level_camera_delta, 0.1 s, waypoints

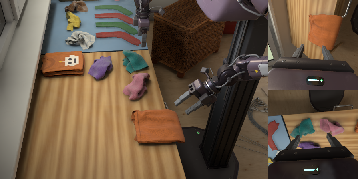R 57 756 1270, 0 100 0, 14 0 -99, 96. L 214 809 850, -70 70 -10, 70 71 9, 62. Base. Camera 1717, 2 65 76, 100 -3 0

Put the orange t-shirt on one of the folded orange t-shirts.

R500500500500499500500 L500500500500501499500 B479479498
